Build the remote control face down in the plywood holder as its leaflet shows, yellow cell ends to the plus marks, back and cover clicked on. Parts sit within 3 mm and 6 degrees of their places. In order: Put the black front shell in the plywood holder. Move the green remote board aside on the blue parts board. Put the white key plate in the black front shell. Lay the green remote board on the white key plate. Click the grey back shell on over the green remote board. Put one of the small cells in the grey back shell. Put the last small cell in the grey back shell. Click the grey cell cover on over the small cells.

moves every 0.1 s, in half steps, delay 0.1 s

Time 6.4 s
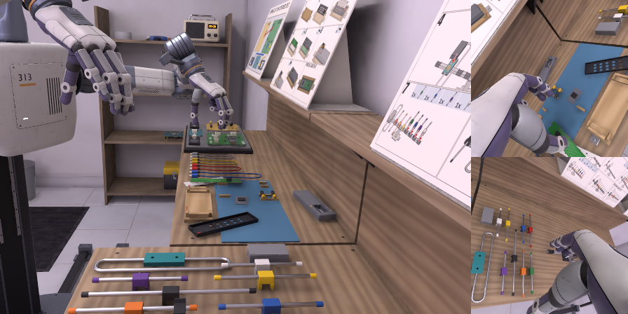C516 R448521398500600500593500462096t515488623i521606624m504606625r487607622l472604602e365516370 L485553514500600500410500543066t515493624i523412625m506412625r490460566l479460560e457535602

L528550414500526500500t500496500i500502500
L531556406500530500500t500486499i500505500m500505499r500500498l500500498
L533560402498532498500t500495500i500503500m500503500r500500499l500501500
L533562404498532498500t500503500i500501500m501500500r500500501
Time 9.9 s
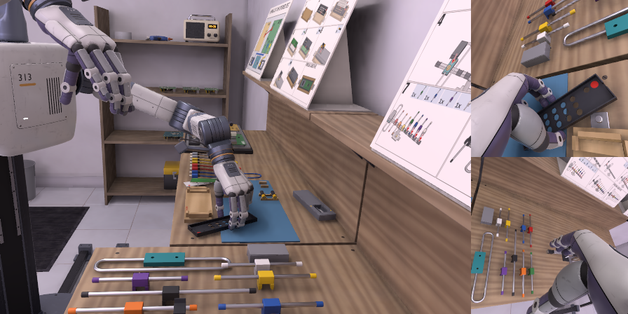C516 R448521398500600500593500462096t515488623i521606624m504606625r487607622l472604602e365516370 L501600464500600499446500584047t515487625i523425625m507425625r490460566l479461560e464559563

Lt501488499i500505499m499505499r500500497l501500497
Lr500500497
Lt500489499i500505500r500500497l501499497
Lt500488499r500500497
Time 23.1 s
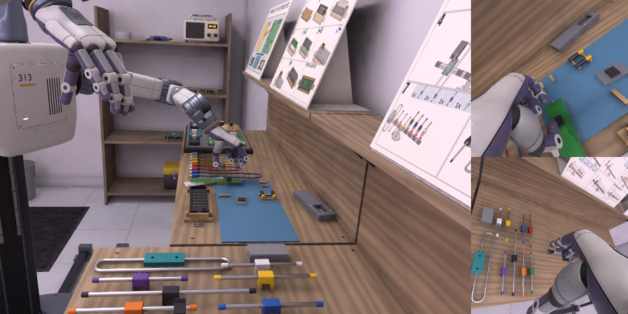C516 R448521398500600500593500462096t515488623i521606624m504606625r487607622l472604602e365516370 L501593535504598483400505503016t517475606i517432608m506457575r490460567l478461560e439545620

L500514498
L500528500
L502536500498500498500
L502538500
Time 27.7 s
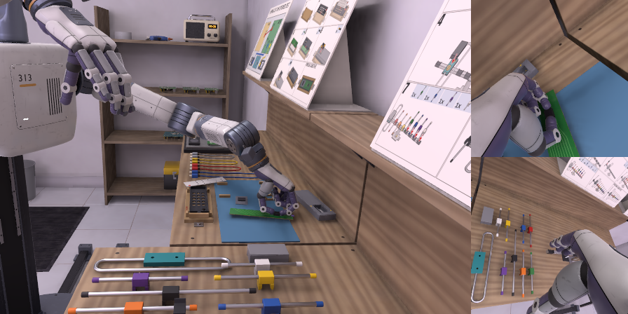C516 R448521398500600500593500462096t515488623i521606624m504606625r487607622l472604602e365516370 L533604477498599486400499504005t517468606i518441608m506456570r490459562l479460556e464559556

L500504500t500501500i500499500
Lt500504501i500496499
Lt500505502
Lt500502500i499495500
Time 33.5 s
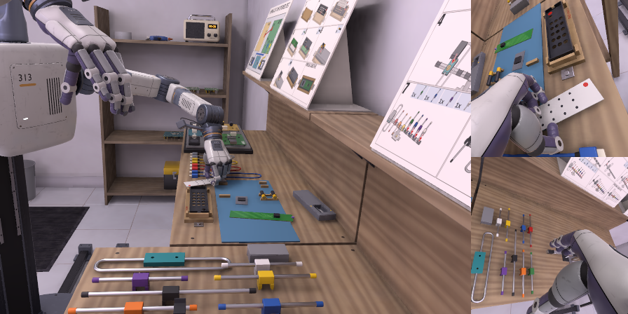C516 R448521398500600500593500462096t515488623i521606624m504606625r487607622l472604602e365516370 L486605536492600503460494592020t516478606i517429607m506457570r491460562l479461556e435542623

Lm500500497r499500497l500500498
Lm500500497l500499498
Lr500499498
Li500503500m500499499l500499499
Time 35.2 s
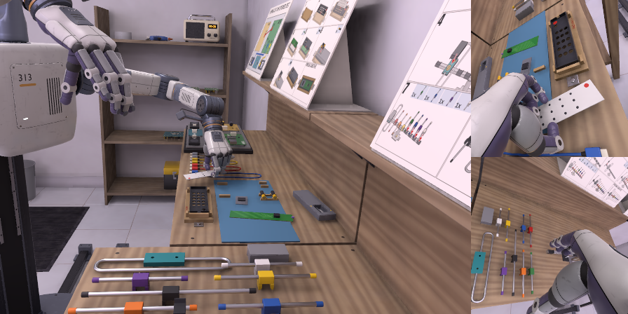C516 R448521398500600500593500462096t515488623i521606624m504606625r487607622l472604602e365516370 L486597535492600503460495591020t517477606i517429607m506456565r490458558l479459553e435541624

L490474449500454496500
L488476433497440494500e533520468
L487482419497430494500e549536450
L488484411495422494500e564552422
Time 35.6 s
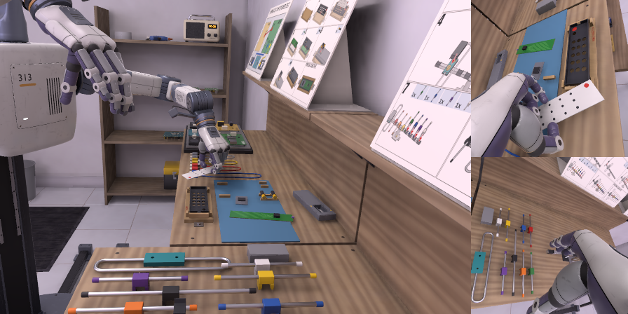C516 R448521398500600500593500462096t515488623i521606624m504606625r487607622l472604602e365516370 L485592527495600501436496576020t517477606i517429607m506456565r490458558l479459553e439542621

L488492409493418495500
L488498409493416495500
L486508415494422497500
L487516423494430499500
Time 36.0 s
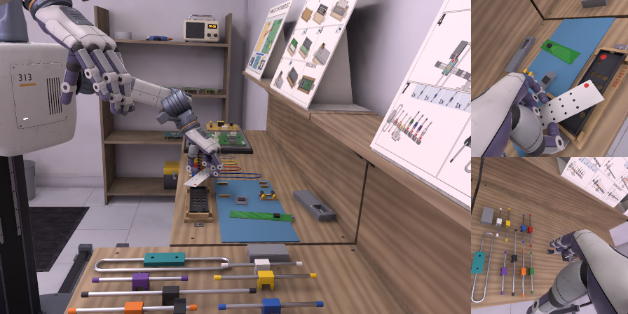C516 R448521398500600500593500462096t515488623i521606624m504606625r487607622l472604602e365516370 L482590509500600495405501532020t517477606i517429607m506456565r490458558l479459553e451554602

L489526441496446500500
L491532457498460500500e515534420
L495530476500478500500
L499524490500490500500
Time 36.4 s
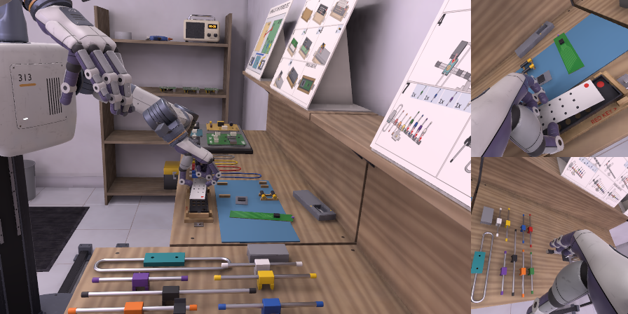C516 R448521398500600500593500462096t515488623i521606624m504606625r487607622l472604602e365516370 L480594496503600491400502493020t517477606i517429607m506456565r490458558l479459553e457565580

L500514498
hold
hold
hold
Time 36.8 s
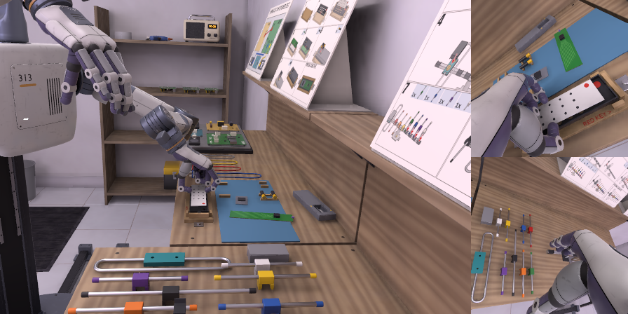C516 R448521398500600500593500462096t515488623i521606624m504606625r487607622l472604602e365516370 L480597495503600491401502489020t517478606i517429607m506456565r490458558l479459553e457567578

L500502500506498503500
L500504500513498505500
L500508498515498504500
L500512498510500503500
L502508500506500501500
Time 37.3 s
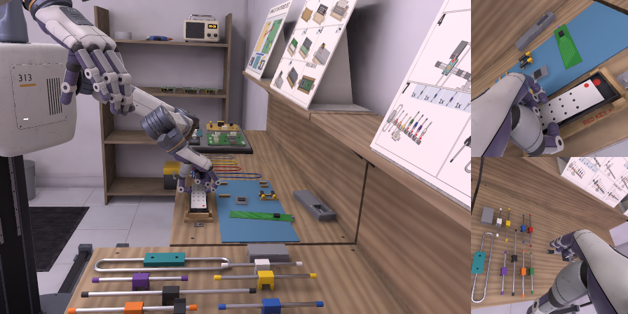C516 R448521398500600500593500462096t515488623i521606624m504606625r487607622l472604602e365516370 L480598495501600498401501488020t517478606i517429607m506456565r490458558l479459553e458566575

hold
L500500500
hold
hold
Lt500498500i500502500
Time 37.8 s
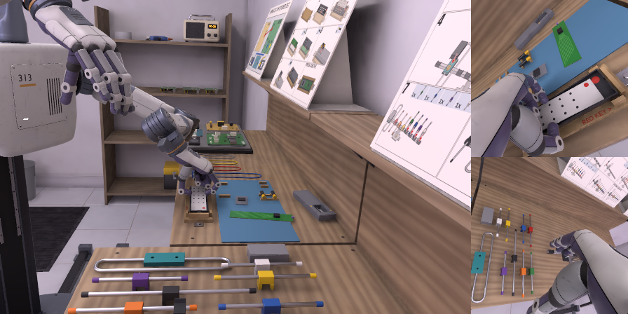C516 R448521398500600500593500462096t515488623i521606624m504606625r487607622l472604602e365516370 L480599495501600500401501488020t517477606i517429607m506456565r490458558l479459553e459567574

Lt499500500i500501500
Lt500502500i500498500
Lt499505500i499495500
Lt499506500i499494500m500501502r500500502l500500502
Lm500501505r500500503l500501504
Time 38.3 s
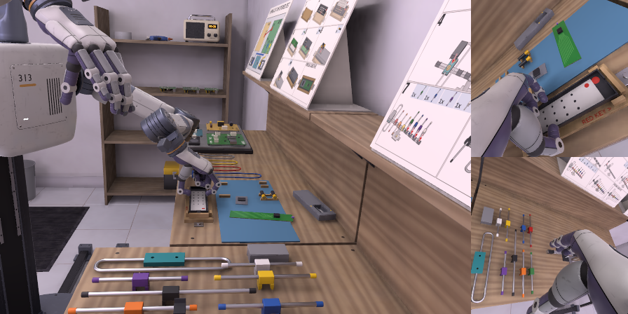C516 R448521398500600500593500462096t515488623i521606624m504606625r487607622l472604602e365516370 L480599495501600500401501488025t516481607i517426608m506456565r490458558l479459553e459567574

Lm500500506r500500504
Lm500500506r500500503l500500503
L500496500t499503503i499497503m500500504l500500502
L500490500m500500503r500500502
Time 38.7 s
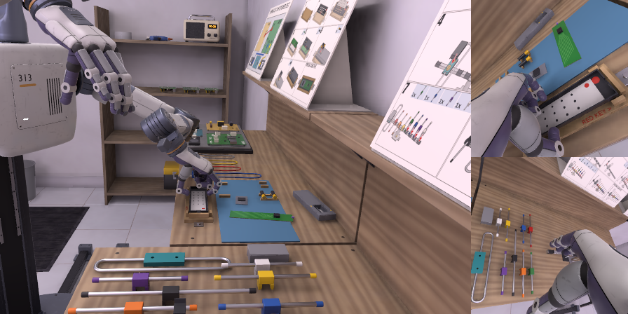C516 R448521398500600500593500462096t515488623i521606624m504606625r487607622l472604602e365516370 L480599495501600500401501488029t516484607i516423608m506456572r490458562l478460557e459567574

L500486500l500500501
L500484500r500500502l501500501
L500486500r500501501
Lr500501501
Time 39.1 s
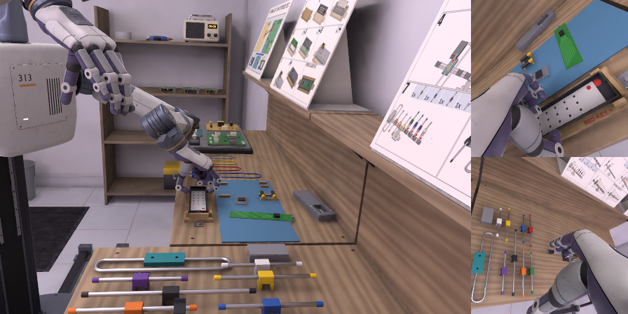C516 R448521398500600500593500462096t515488623i521606624m504606625r487607622l472604602e365516370 L480597495501600500401501488033t515487610i515420610m506456574r490458564l479460559e459566573

Lr500501501l500501501
hold
Lr500501501
L500500500t501495497i501506497
L506496497t502489497i502512497
L511490495t502489497
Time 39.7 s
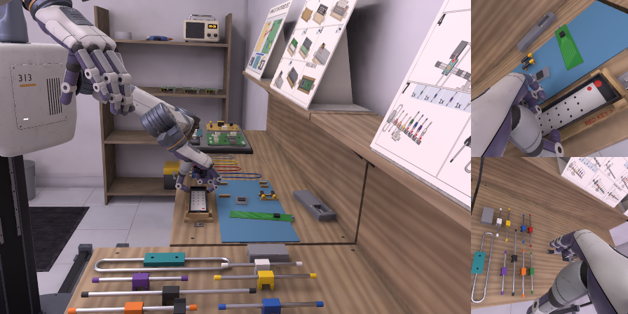C516 R448521398500600500593500462096t515488623i521606624m504606625r487607622l472604602e365516370 L480596495501600500401501488031t515485609i516421610m506456574r490460566l479461560e459566573

L529484491498502500500t500496498i500503498
L545482487496504500500t500500499i500501500
L568482480494506499500t500501500
L583482472492508499500t501500501e513476492
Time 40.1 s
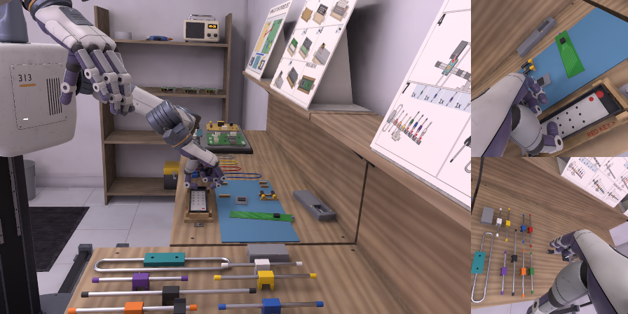C516 R448521398500600500593500462096t515488623i521606624m504606625r487607622l472604602e365516370 L485594493500600499401500489018t516477606i517430607m506456574r490460566l479461560e460564572

L599484468492510499500t500497500i500504499e515474486
L607486466492510499500t501491497i502509496m500500497r500500497l501499498e514476478
L611492465490510499500t500497499i500502499m499500500r499500500l501500500e513482470
L611496463490510499500t500501501i499496502m500500501r500500501l500500501e512484464
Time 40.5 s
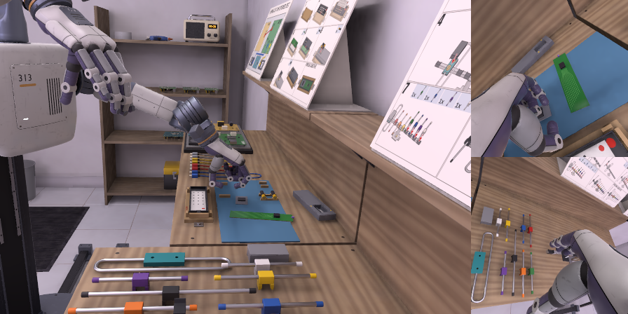C516 R448521398500600500593500462096t515488623i521606624m504606625r487607622l472604602e365516370 L504590487500600495400500495013t517473606i518435606m506456573r490460565l479461559e463559569

L607502466490510499500l500500501e510486463
L595506469492510499500
L578514475492508497500t500501500
L556520481
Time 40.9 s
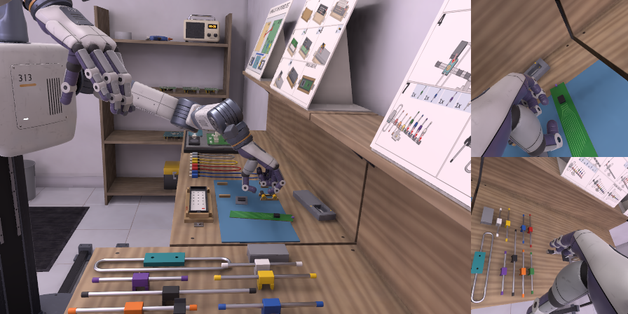C516 R448521398500600500593500462096t515488623i521606624m504606625r487607622l472604602e365516370 L524591480499599489400499502015t517474607i517431608m506456574r490460566l479461560e465556561

L535522490496502498500
L517518494498502498500
L506512499
hold
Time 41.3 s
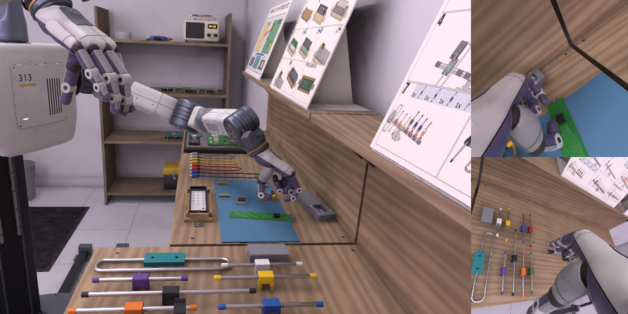C516 R448521398500600500593500462096t515488623i521606624m504606625r487607622l472604602e365516370 L533594477499599486400500505016t517474606i517431608m506456574r490460566l479461560e465556557

hold
hold
L500506498
L500514498
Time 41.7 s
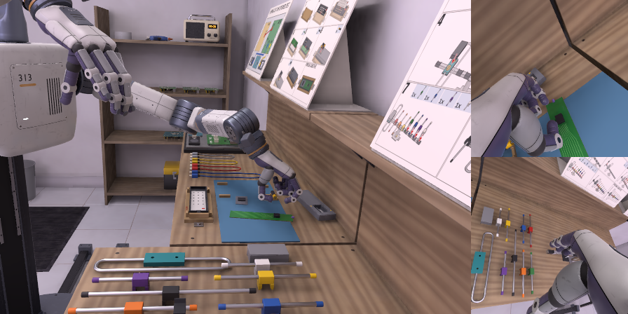C516 R448521398500600500593500462096t515488623i521606624m504606625r487607622l472604602e365516370 L533595477500599486400500505016t517474606i517431608m506456574r490460566l479461560e465557557

L500526496
L500536498
L500538498
L500534500
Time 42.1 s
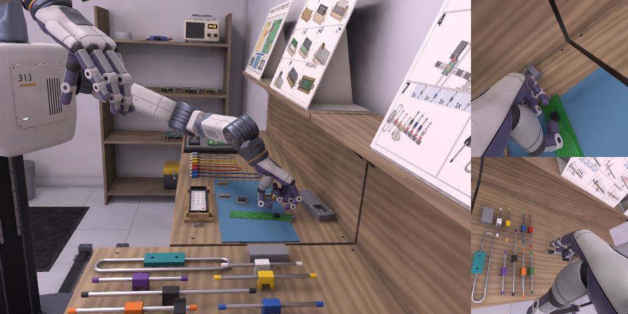C516 R448521398500600500593500462096t515488623i521606624m504606625r487607622l472604602e365516370 L533600477499599486400500505016t517474606i517431608m506456574r490460566l479461560e464559556

L500524498
L500516500
L500506500
hold
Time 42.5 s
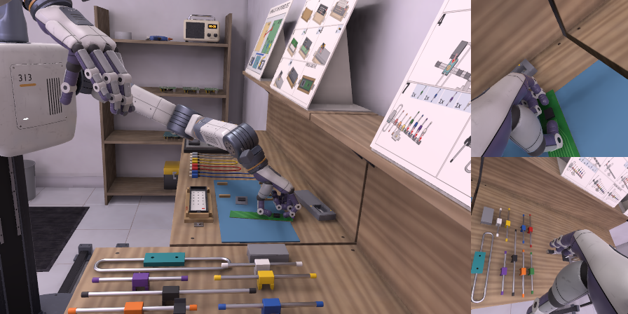C516 R448521398500600500593500462096t515488623i521606624m504606625r487607622l472604602e365516370 L533605477500599486400500505016t517475606i517431608m506456574r490460566l479461560e463561556

Lt501495500i501505500
hold
Li500505500
Lt500498500i501505500
Li501505500
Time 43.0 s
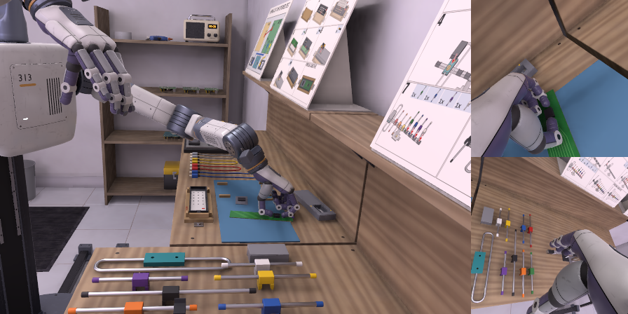C516 R448521398500600500593500462096t515488623i521606624m504606625r487607622l472604602e365516370 L533605477500599486400500505009t518470606i518436608m506456574r490460566l479461560e463561556

Lt500498500i501505500
Lt500497500i500505500
L500502500t500499500i500501500
Lt500500499i500502499m500500499r500500498l500500499
Lm500500497l500500498
Lr500500497l500500497
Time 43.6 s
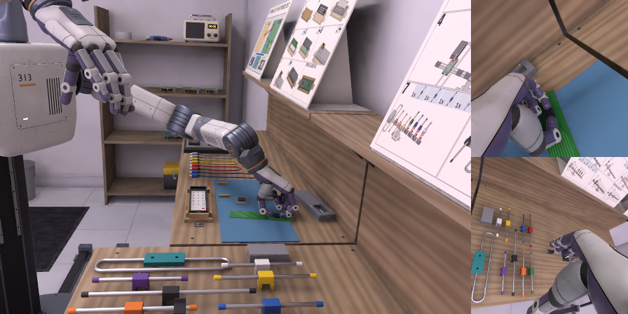C516 R448521398500600500593500462096t515488623i521606624m504606625r487607622l472604602e365516370 L533605477500599486400500505005t518469606i518441608m506456574r490460565l479461559e463561556

Lm500500497
hold
Li500501499m500500498r500499499l500499499
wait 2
L500492500
L500482500
